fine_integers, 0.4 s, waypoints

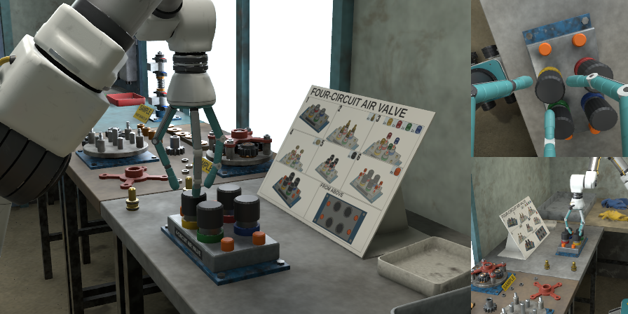R 423 51 115, 0 0 -100, 67 -74 0, 53, tips 0 -33 200, 29 16 200, -28 17 199. Camera -18 -870 433, 48 84 -25, 87 -50 0
42337,5083,11524,29305,11293,-7,5309,0,-3318,19994,2878,1616,19980,-2814,1653,19944

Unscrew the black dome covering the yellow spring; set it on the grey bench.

42250,5013,9483,29297,11308,-7,5278,0,-3367,19985,2874,1603,19986,-2830,1672,19945
